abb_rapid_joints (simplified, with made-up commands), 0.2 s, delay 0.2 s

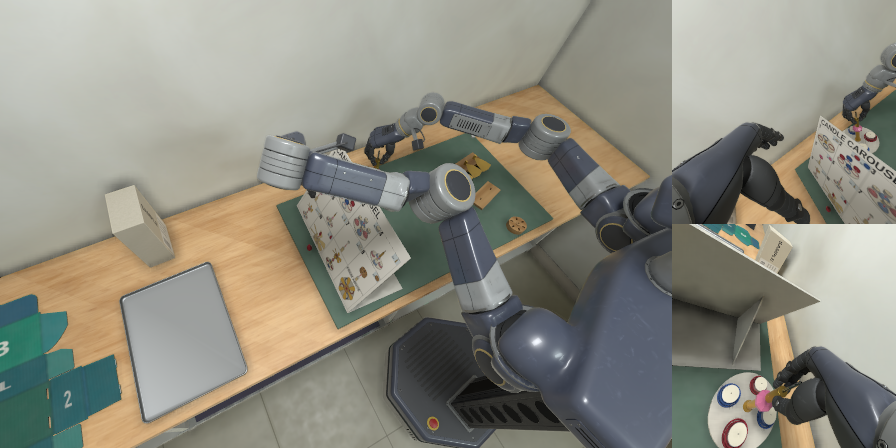R joints 14 88 -86 46 97 -56 -18, 679 -30 170, 0 0 -100, 68 73 0, 8, tips 15 33 124, 24 56 126, 6 57 125, -10 43 56, -22 42 51. L joints -8 112 75 59 -55 -107 -56, 601 290 418, 2 -23 -97, -93 35 -10, 96, tips 15 12 123, 21 -106 124, 4 -106 125, -13 -107 122, -28 -104 102. Torso joints 564. Base. Camera 198 537 981, 39 -33 -86, -60 -80 4
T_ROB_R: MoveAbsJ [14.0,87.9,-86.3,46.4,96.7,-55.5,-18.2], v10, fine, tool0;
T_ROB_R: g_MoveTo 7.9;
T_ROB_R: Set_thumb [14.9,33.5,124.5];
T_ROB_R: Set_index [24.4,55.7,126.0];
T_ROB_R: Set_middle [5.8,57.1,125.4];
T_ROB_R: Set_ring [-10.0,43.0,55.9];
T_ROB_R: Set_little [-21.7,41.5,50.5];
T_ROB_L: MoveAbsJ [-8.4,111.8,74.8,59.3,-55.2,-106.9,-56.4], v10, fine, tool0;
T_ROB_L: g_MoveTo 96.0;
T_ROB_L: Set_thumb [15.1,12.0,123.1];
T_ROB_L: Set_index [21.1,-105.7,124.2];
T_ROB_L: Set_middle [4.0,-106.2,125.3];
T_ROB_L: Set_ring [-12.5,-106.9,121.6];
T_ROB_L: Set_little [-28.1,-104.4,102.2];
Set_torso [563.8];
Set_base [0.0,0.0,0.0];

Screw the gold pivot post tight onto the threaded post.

T_ROB_R: MoveAbsJ [14.6,88.1,-91.1,50.0,92.5,-51.1,-5.5], v100, fine, tool0;
T_ROB_R: g_MoveTo 0.0;
T_ROB_R: Set_thumb [16.8,48.0,120.2];
T_ROB_R: Set_index [22.2,46.9,122.9];
T_ROB_R: Set_middle [5.6,50.1,122.4];
T_ROB_R: Set_ring [-10.1,43.2,55.8];
T_ROB_R: Set_little [-21.0,40.8,51.2];
T_ROB_L: MoveAbsJ [-8.6,111.1,75.0,60.0,-55.0,-106.7,-57.0], v20, fine, tool0;
Set_torso [569.5];
